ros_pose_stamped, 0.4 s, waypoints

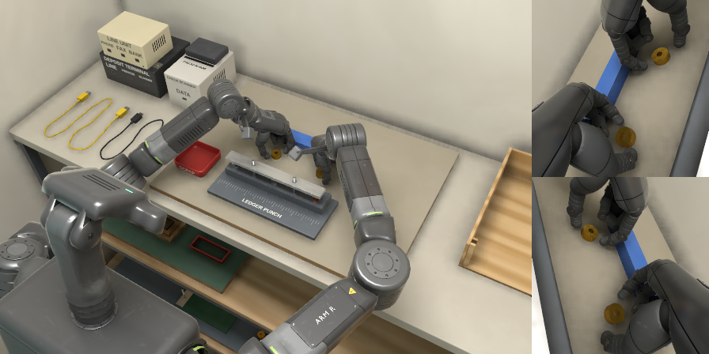R 672 -53 890, 0 0 -100, 70 72 0, 29, tips 16 16 124, 16 77 125, 6 44 71, -10 40 63, -21 39 57. L 673 76 890, 0 0 -100, -77 63 -1, 20, tips 15 -24 123, 15 -73 125, 6 -43 71, -9 -40 63, -21 -39 57. Base. Camera -140 -474 1876, 55 40 -74, 53 -84 -6
right_pose: {position: {x: 0.6720, y: -0.0535, z: 0.8902}, orientation: {x: 0.376, y: 0.926, z: 0.000, w: 0.001}}
right_gripper: {position: 0.0291}
right_thumb: {thumb_x: 0.0155, thumb_y: 0.0164, thumb_z: 0.1240}
right_index: {index_x: 0.0156, index_y: 0.0772, index_z: 0.1248}
right_middle: {middle_x: 0.0065, middle_y: 0.0439, middle_z: 0.0708}
right_ring: {ring_x: -0.0098, ring_y: 0.0403, ring_z: 0.0630}
right_little: {little_x: -0.0213, little_y: 0.0394, little_z: 0.0569}
left_pose: {position: {x: 0.6727, y: 0.0765, z: 0.8900}, orientation: {x: -0.428, y: 0.904, z: -0.003, w: 0.001}}
left_gripper: {position: 0.0195}
left_thumb: {thumb_x: 0.0154, thumb_y: -0.0236, thumb_z: 0.1234}
left_index: {index_x: 0.0153, index_y: -0.0728, index_z: 0.1246}
left_middle: {middle_x: 0.0060, middle_y: -0.0434, middle_z: 0.0713}
left_ring: {ring_x: -0.0095, ring_y: -0.0402, ring_z: 0.0626}
left_little: {little_x: -0.0207, little_y: -0.0393, little_z: 0.0568}
base: {forward: 0.0000, left: 0.0000, turn_left: 0.000}

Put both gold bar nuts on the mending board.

right_pose: {position: {x: 0.6688, y: -0.0562, z: 0.9304}, orientation: {x: 0.376, y: 0.926, z: -0.001, w: 0.000}}
right_gripper: {position: 0.0332}
right_thumb: {thumb_x: 0.0154, thumb_y: 0.0126, thumb_z: 0.1241}
right_index: {index_x: 0.0155, index_y: 0.0796, index_z: 0.1250}
right_middle: {middle_x: 0.0065, middle_y: 0.0438, middle_z: 0.0732}
right_ring: {ring_x: -0.0098, ring_y: 0.0404, ring_z: 0.0648}
right_little: {little_x: -0.0213, little_y: 0.0394, little_z: 0.0586}
left_pose: {position: {x: 0.6697, y: 0.0797, z: 0.9294}, orientation: {x: -0.428, y: 0.904, z: -0.001, w: -0.001}}
left_gripper: {position: 0.0397}
left_thumb: {thumb_x: 0.0148, thumb_y: -0.0098, thumb_z: 0.1239}
left_index: {index_x: 0.0147, index_y: -0.0841, index_z: 0.1253}
left_middle: {middle_x: 0.0060, middle_y: -0.0441, middle_z: 0.0735}
left_ring: {ring_x: -0.0100, ring_y: -0.0408, ring_z: 0.0651}
left_little: {little_x: -0.0206, little_y: -0.0393, little_z: 0.0593}
base: {forward: -0.0002, left: 0.0002, turn_left: 0.000}
